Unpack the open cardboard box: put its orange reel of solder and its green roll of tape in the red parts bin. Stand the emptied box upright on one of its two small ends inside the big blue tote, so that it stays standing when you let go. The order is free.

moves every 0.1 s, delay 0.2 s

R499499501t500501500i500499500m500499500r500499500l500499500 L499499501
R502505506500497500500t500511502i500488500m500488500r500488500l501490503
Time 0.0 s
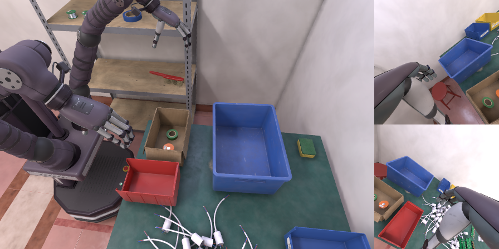C551 R445621338500600500599500486114t515476637i521609641m504609641r487610636l472611618e341614349 L485618447500600500401500514114t515524637i521391641m504391640r487390636l472389618e392621477

R507513514500492500500t500512502l501489502
R512523523500487500500t500516501i500489500m500488500r500488500l500485501
R516531531500482500500t500507500i500489500m500489500r500489500l500490500
R519536536500479500500t500505500i500495500m500495500r500495500l500496500
R521539539500478499500t500503500i500495500m500495500r500495500l500499500
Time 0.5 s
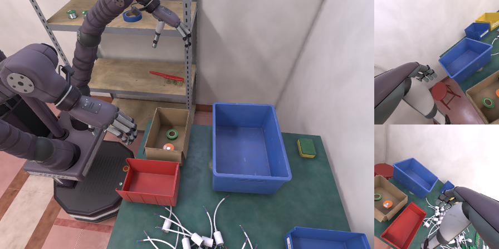C551 R448626343499600500600501496089t515492640i521596641m504596641r487596636l473595621e341614349 L485618447500600500401500514114t515524637i521391641m504391640r487390636l472389618e392621477

R522541540500477499500t500505501i500499500m500499500r500498500
R522541540500477499500t500510501i500496500m500498500
R522541540501477500500t500499500i500499500
R522541540501477500500t500497499
R522541540501477500500
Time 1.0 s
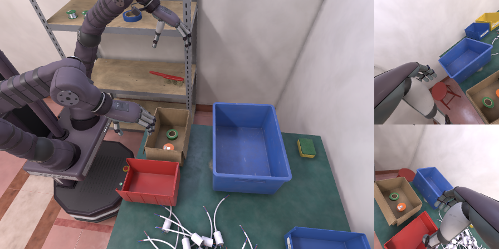C551 R458643360500600499596500529073t515500640i521588641m504589641r488589636l473592621e345615349 L485618447500600500401500514114t515524637i521391641m504391640r487390636l472389618e392621477

R522541540500477499500
R522541540500477499500
R522541540500477500500
R520538537501477500500
R517534533501477500500
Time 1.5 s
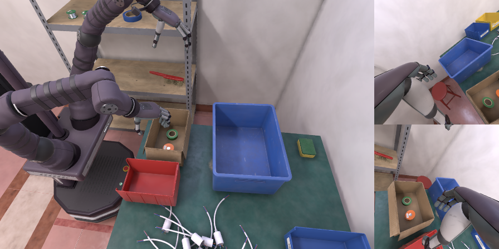C551 R467661377500600499580501560078t515496639i521588641m504589641r488589636l473592621e356617350 L485618447500600500401500514114t515524637i521391641m504391640r487390636l472389618e392621477

R514531527501479499500
R512530523500482499500
R511533520500487500500
R510537518
R507539514
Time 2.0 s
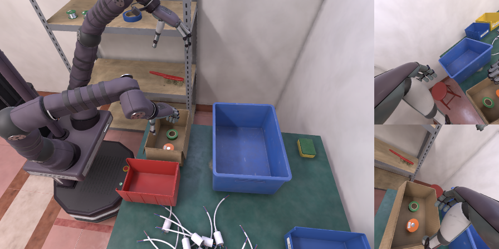C551 R475676389500600500558500582078t515496639i521588641m504589641r488589636l473592621e371622351 L485618447500600500401500514114t515524637i521391641m504391640r487390636l472389618e392621477

R504537509
R501528504
hold
R499505500
hold
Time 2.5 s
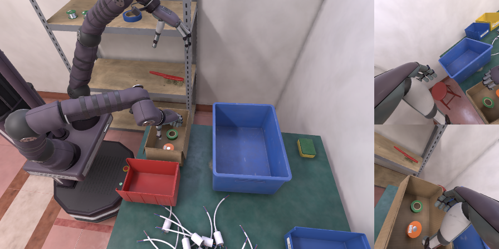C551 R477691394499600500554501584078t515496639i521588641m504589641r488589636l473592621e377625351 L485618447500600500401500514114t515524637i521391641m504391640r487390636l472389618e392621477

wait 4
R498498500
hold
hold
hold
R499501500500501499500
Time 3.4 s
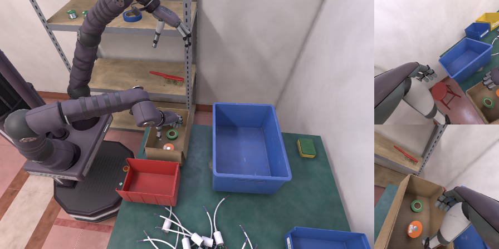C551 R477692394500600500554500584078t515496639i521588641m504589641r488589636l473592621e377625351 L485618447500600500401500514114t515524637i521391641m504391640r487390636l472389618e392621477

R498509499500504499500
R497520498500509500500
R497534498501513500500
R497544498501514500500
R497550498500510499500
R498550499
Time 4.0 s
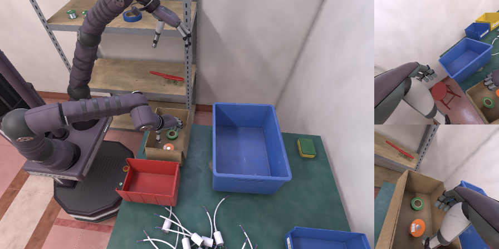C551 R477699394500600500563500578078t515496639i521588641m504589641r488589636l473592621e376624351 L485618447500600500401500514114t515524637i521391641m504391640r487390636l472389618e392621477

R498547499
R499543500
R499536500
R499531500
R499524500
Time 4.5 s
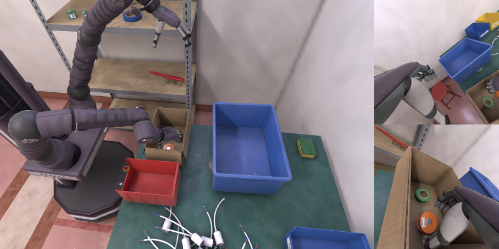C551 R476720393500600500568500573078t515496639i521588641m504589641r488589636l473592621e379626351 L485618447500600500401500514114t515524637i521391641m504391640r487390636l472389618e392621477

R499519500
R499510500
hold
hold
hold
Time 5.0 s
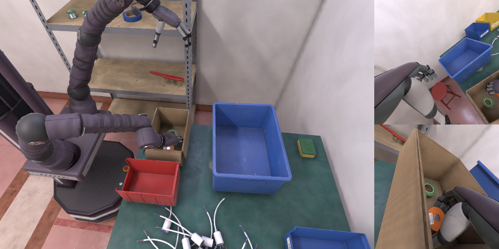C551 R476729393500600500568500573078t515496639i521588641m504589641r488589636l473592621e383629351 L485618447500600500401500514114t515524637i521391641m504391640r487390636l472389618e392621477

Rt500506500i500494500m500494500r500494500l500494500
Rt500512500i500488500m500488500r500488500l500488500
Rt500511500i500488500m500488500r500488500l500488500
Rt500509500i500488500m500488500r500488500l500488500
Rt500507500i500488500m500488500r500488500l500488500
Rt500498500i500498499m500500499r500495500l500495500
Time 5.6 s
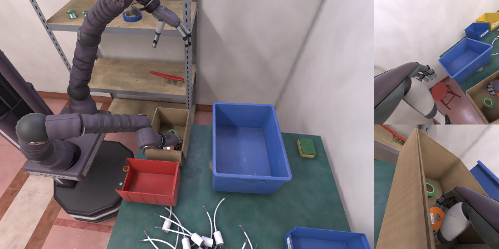C551 R476729393500600500568500573055t515507639i521576641m504577641r488577636l473580621e383629351 L485618447500600500401500514114t515524637i521391641m504391640r487390636l472389618e392621477

Rt500510500i500494498m500499499
Rt501524498i499490497m500498498
R499497500t501527497i499487497m500494498
R500485500t501528495i499482496m500489498r500498500l500498500
R500470500t502528494i499480495m500487497r500494500l500494500
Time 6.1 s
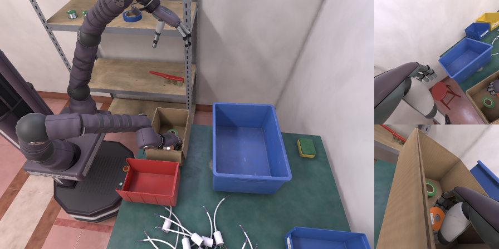C551 R476729393500600500568500573050t515509640i521573641m504574640r487570636l473573621e383629351 L485618447500600500401500514114t515524637i521391641m504391640r487390636l472389618e392621477

R500451500t502528495
R499439500l500497500 L498499500
R499432501
R499430500
R497430496
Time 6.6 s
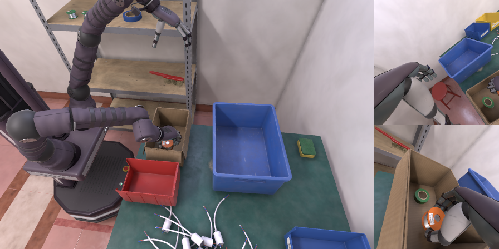C551 R476713393501600500568500573049t515509640i521573641m503572641r488565636l473567621e378625351 L485618447500600500401500514114t515524637i521391641m504391640r487390636l472389618e392621477

R494433490500501500500
R485445475500505500500
R476460460500509501500
R469478447500512501500
R467490442500513501500
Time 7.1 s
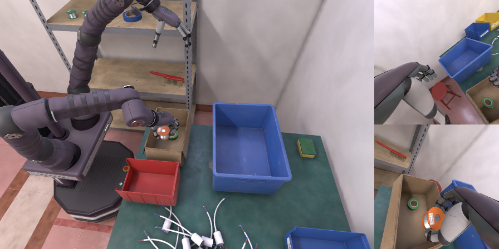C551 R474686388501600500570499571049t515509640i521573641m503572641r488564636l473567621e369620351 L485618447500600500401500514114t515524637i521391641m504391640r487390636l472389618e392621477

R466497440500514500500
R466499440500514500500
R466499441500514500500
R467501444500513501500
R471506452500511501500
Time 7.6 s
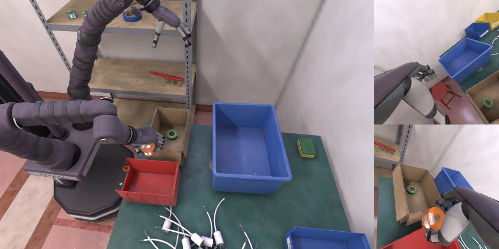C551 R460683363501600500583499556049t515509640i521573641m503572641r488564636l473567621e350616347 L485618447500600500401500514114t515524637i521391641m504391640r487390636l472389618e392621477

R477512460500509501500
R484520473
R490524484
R494519493499501500500
R497510498
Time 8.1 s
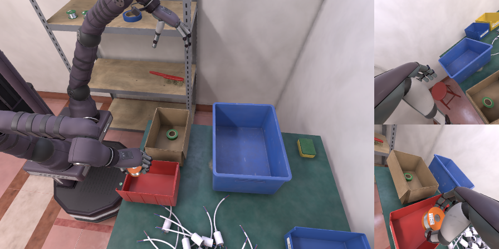C551 R450688345500600501590500544049t515509640i521572641m503572641r488564636l473567621e339615346 L485618447500600500401500514114t515524637i521391641m504391640r487390636l472389618e392621477

hold
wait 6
R500498501
hold
hold
hold
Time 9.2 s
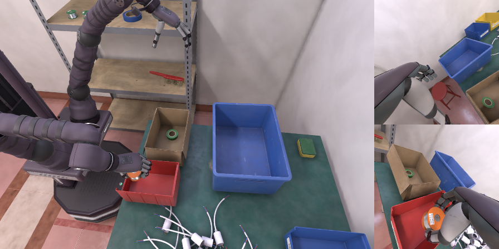C551 R449692344500600500590500543049t515509640i521572641m503572641r488564636l473567621e339615346 L485618447500600500401500514114t515524637i521391641m504391640r487390636l472389618e392621477

R498511500
R498525500
R497540500
R498546500
R498549500
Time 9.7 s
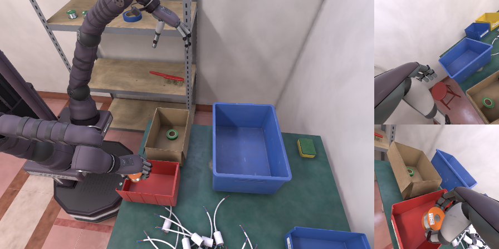C551 R449697344500600500590500544049t515509640i521572641m503572641r488564636l473567621e340615346 L485618447500600500401500514114t515524637i521391641m504391640r487390636l472389618e392621477

R498548500
R498543500
R499538500
R499532500
R499527501
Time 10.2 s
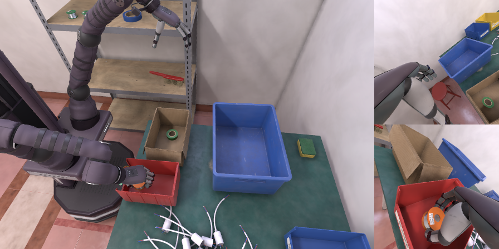C551 R448718344500600500590500543049t515509640i521572641m503572641r488564636l473567621e347617343 L485618447500600500401500514114t515524637i521391641m504391640r487390636l472389618e392621477

R499521501
R499515501
R499508501
hold
R499500500
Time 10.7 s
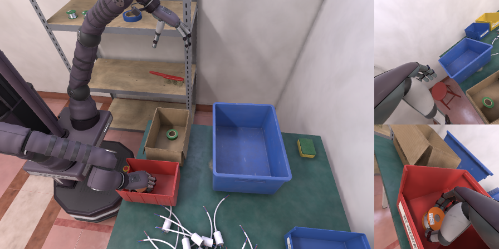C551 R448729344500600500590500543049t515509640i521572641m503572641r488564636l473567621e354619341 L485618447500600500401500514114t515524637i521391641m504391640r487390636l472389618e392621477

hold
hold
R499498500500500500500
hold
hold
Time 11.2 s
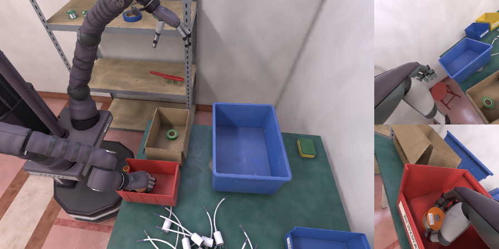C551 R448729344500600500590500543049t515509640i521572641m503572641r488564636l473567621e354619341 L485618447500600500401500514114t515524637i521391641m504391640r487390636l472389618e392621477

hold
R500500501t501518498i499489498m501493499
Rt500503500i500498500m500499500
Rt500498500i500502500m500502500r500502500l500502500
Rt500497500i500504500m500504500r500504500l500504500
R499499500t500494500i500508500m500508500r500512500l500511500
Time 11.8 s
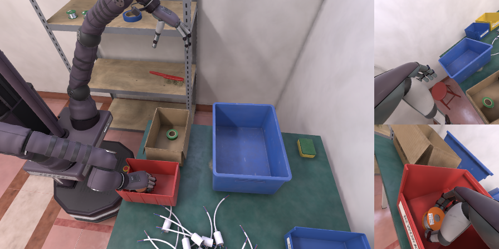C551 R448729344500600500590500543050t515508640i521573641m504573641r488564636l473567621e354619341 L485618447500600500401500514114t515524637i521391641m504391640r487390636l472389618e392621477

Rt500491499i500510499m500510499r500514500l500517500
Rt500495499i500507499m500507499r500513500
Rt500499500i500503500r500508500l500508500
R499494500
R499483500t500501500i500499500
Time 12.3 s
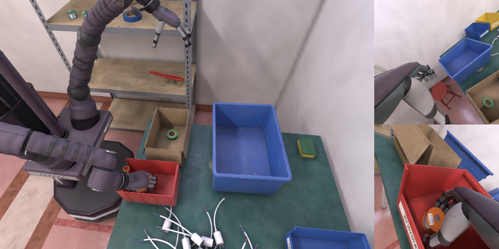C551 R448729344500600500590500543070t515498639i521584640m503583640r487580636l473584621e354619341 L485618447500600500401500514114t515524637i521391641m504391640r487390636l472389618e392621477

R499468500
R499453501
R500443501
R500437500
R500435502
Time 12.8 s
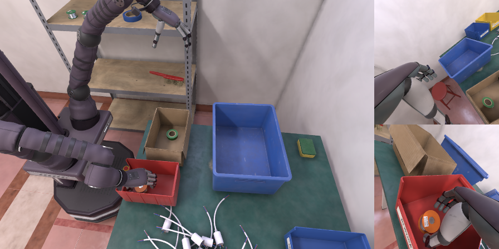C551 R448720344500600500590500544069t515500639i521583640m503584640r487584636l473587621e349618343 L485618447500600500401500514114t515524637i521391641m504391640r487390636l472389618e392621477

R501434507
R505440517
R512454532500499501500
R519470546500498501500
R523485556
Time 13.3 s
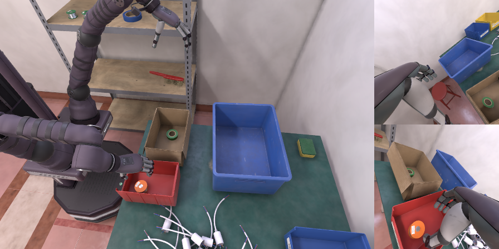C551 R449693346500600500590500543069t515500639i521583640m503584640r487584636l473587621e339615346 L485618447500600500401500514114t515524637i521391641m504391640r487390636l472389618e392621477

R524493560500498500500
R524498562500498499500
R524499562500497499500
R525499563
R525499562500498499500
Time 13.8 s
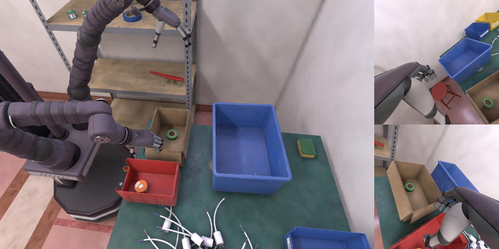C551 R459686368499600500589501546069t515500639i521583640m503584640r487584636l473587621e347615348 L485618447500600500401500514114t515524637i521391641m504391640r487390636l472389618e392621477

R525499562500498499500
R524500561500497500500
R523500559
R521501555501498500500
R519504550501498499500
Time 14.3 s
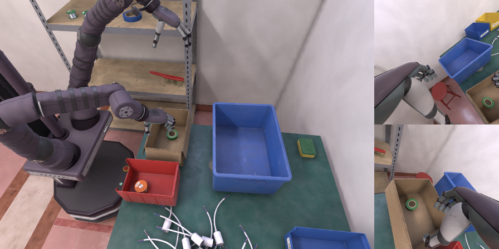C551 R470686394499600499587501549069t515500639i521583640m503584640r487584636l473587621e361617353 L485618447500600500401500514114t515524637i521391641m504391640r487390636l472389618e392621477

R516509541
R511517530500499499500
R506520518
R502514509
hold
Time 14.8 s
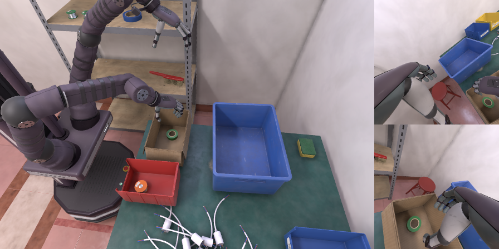C551 R478689415499600500586501551069t515500639i521583640m503584640r487584636l473587621e374620361 L485618447500600500401500514114t515524637i521391641m504391640r487390636l472389618e392621477

hold
hold
R500499499
hold
R499504499t500493500i500507500m501506500r500508500l500507500
R499516500
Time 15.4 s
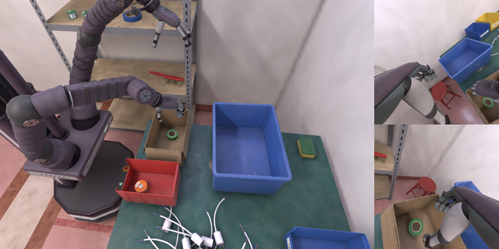C551 R479693417499600500586501551069t515500639i521583640m503584640r487584636l473587621e375621363 L485618447500600500401500514114t515524637i521391641m504391640r487390636l472389618e392621477

R499529499
R499542499500500499500
R499549499
R498551500
R499548500
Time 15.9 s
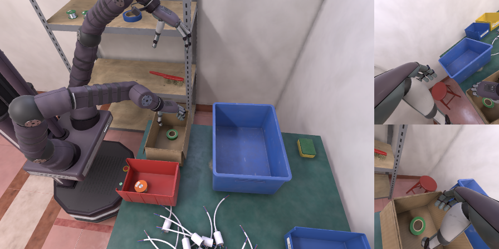C551 R479701417500600500586500551082t515493639i521590640m504590640r487591636l473594621e377621363 L485618447500600500401500514114t515524637i521391641m504391640r487390636l472389618e392621477

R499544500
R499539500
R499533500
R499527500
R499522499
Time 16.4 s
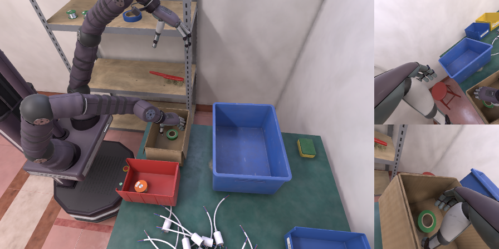C551 R479721417500600500586500551082t515493639i521590640m504590640r487591636l473594621e382624367 L485618447500600500401500514114t515524637i521391641m504391640r487390636l472389618e392621477

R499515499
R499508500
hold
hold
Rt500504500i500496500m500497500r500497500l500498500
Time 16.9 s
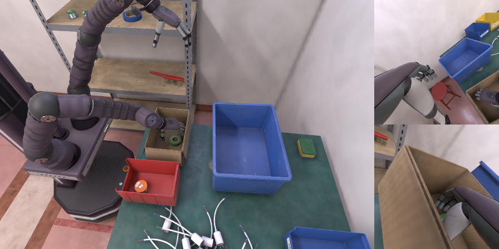C551 R479730417500600500586500551082t515493639i521590640m504590640r487591636l473594621e385625371 L485618447500600500401500514114t515524637i521391641m504391640r487390636l472389618e392621477

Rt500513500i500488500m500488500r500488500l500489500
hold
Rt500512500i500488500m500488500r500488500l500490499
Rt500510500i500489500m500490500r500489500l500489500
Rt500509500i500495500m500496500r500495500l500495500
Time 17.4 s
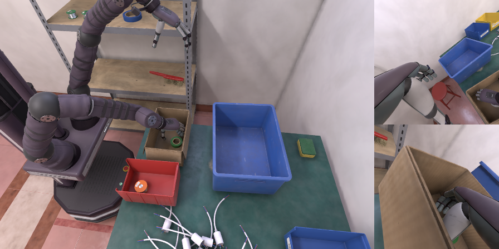C551 R479730417500600500586500551062t515502639i521580640m504579640r487580636l473583621e385625371 L485618447500600500401500514114t515524637i521391641m504391640r487390636l472389618e392621477

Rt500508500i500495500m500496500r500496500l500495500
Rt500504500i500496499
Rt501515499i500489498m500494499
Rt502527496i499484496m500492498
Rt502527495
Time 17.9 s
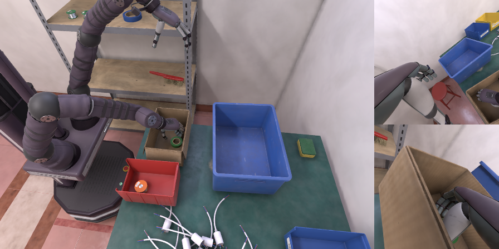C551 R479730417500600500586500551046t515509639i521570640m504570640r487571636l473574621e385625371 L485618447500600500401500514114t515524637i521391641m504391640r487390636l472389618e392621477

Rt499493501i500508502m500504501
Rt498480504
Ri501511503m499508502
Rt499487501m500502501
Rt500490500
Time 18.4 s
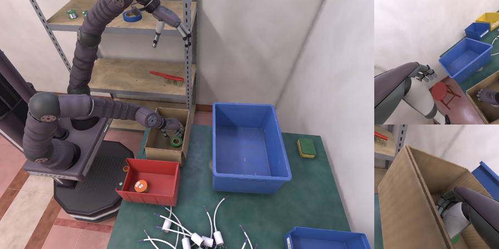C551 R479730417501600500586500551034t515519639i521568640m504569640r487571636l473574621e385625371 L485618447500600500401500514114t515524637i521391641m504391640r487390636l472389618e392621477

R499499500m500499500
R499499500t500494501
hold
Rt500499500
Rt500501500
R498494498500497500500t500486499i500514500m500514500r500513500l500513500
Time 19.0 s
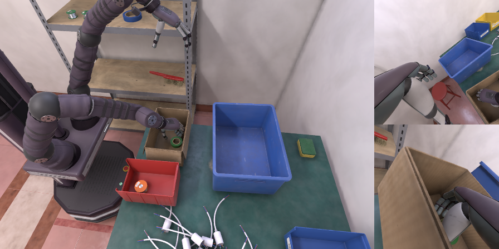C551 R479730417500600500586500551046t515509640i521570640m504570640r487571636l473574621e385625371 L485618447500600500401500514114t515524637i521391641m504391640r487390636l472389618e392621477

R497483494500492500500t500481499i500520500m500517500r500518500l500516500
R497476490500487499500t500483499m500516500r500516499
R497476488500482499500t500496500l500508500
R497481488499479499500t500502500l500504500
R498487490499477498500m500501500
R499491491499476498500t500502500
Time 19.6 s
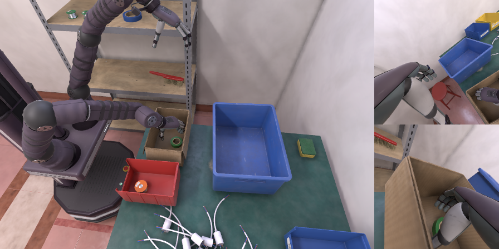C551 R478724415501600500579500562083t515491639i521589640m504588641r487590636l473591621e385627360 L485618447500600500401500514114t515524637i521391641m504391640r487390636l472389618e392621477

R500494492499476498500
R500496491499476498500
R500497492499476498500
R501497492499476498500
R503497493499476498500
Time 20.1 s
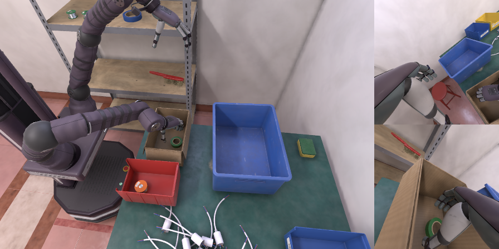C551 R478720411504600498553499585080t515495639i521590640m504589640r487590636l473593621e388634346 L485618447500600500401500514114t515524637i521391641m504391640r487390636l472389618e392621477

R505498492499476498500
R507499492499477497500
R509500492499479496500
R510501493499481496500
R511501495499483496500
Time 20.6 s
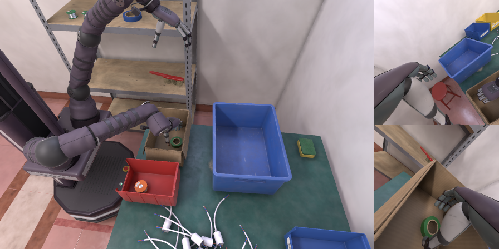C551 R480719407509600499519499598080t515495639i521590640m504589640r487590636l473593621e395644339 L485618447500600500401500514114t515524637i521391641m504391640r487390636l472389618e392621477

R510501496500486497500
R507501497500490498500
R503500499500494499500
hold
hold
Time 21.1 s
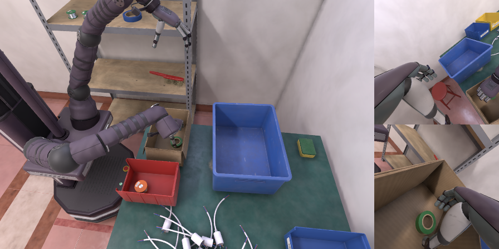C551 R485720405514599501495500600080t515495639i521590640m504589640r487590636l473593621e400652338 L485618447500600500401500514114t515524637i521391641m504391640r487390636l472389618e392621477

hold
R500507500
R500514500
R500519500
R500518500
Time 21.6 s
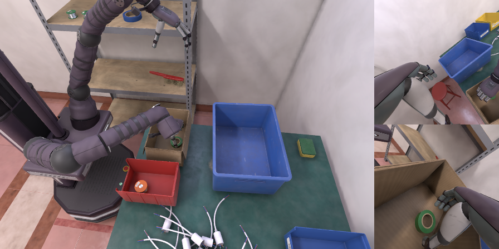C551 R485721405514599501493500600080t515495639i521590640m504589640r487590636l473593621e401653338 L485618447500600500401500514114t515524637i521391641m504391640r487390636l472389618e392621477

R499515500
R499512500
R499507500
hold
hold
